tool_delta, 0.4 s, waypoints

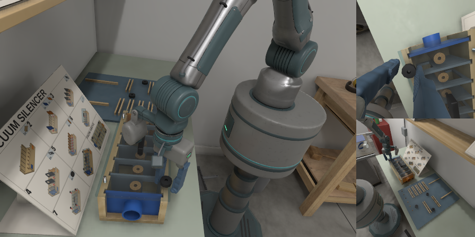R 26 494 409, -1 100 -1, -85 0 53, 38. Base. Camera 621, 8 58 81, 99 -14 0

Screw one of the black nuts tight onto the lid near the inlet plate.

R506500500500499452500 B500500500
